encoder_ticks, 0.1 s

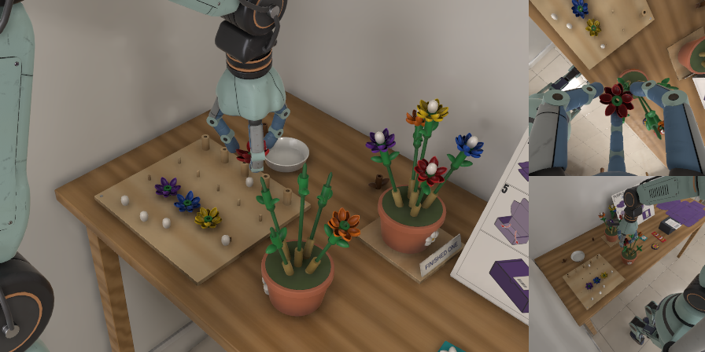R joints -1 0 115 3 51 65, 393 22 1045, 9 5 -99, 41 -91 -1, 42, tips 0 -29 146, 25 14 146, -25 14 146. Torso joints 248. Base. Camera -164 -546 1658, 55 54 -64, 71 -71 2
2032,2044,3357,2087,2626,2788,42,0,-29,146,25,14,146,-25,14,146,248,0,0,2048

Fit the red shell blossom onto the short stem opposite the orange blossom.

2035,2069,3366,2096,2589,2778,39,0,-28,146,24,13,146,-24,13,146,248,0,0,2048
